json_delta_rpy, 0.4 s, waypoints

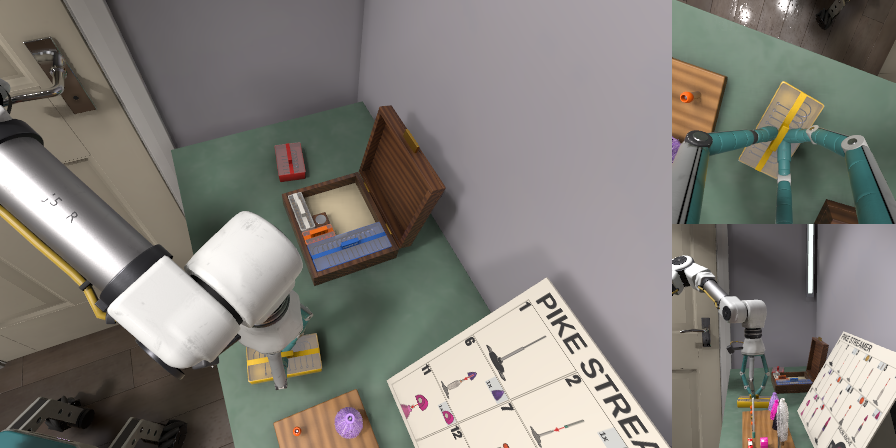R 346 -587 35, 0 0 -100, 93 36 0, 3, tips 0 -14 198, 5 3 199, -4 3 199. Base. Camera 206 -689 645, 52 9 -85, 19 -98 1

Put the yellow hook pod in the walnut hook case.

{"arm": {"position": {"x": 4.9, "y": -0.8, "z": 35.9}, "grip": 0.03, "thumb": {"thumb_x": 0.0, "thumb_y": 12.6, "thumb_z": -4.2}, "index": {"index_x": -15.6, "index_y": -9.1, "index_z": -7.1}, "middle": {"middle_x": 15.1, "middle_y": -9.3, "middle_z": -7.1}}, "base": {"forward": 0.1, "left": 0.0, "turn_left": 0.0}}
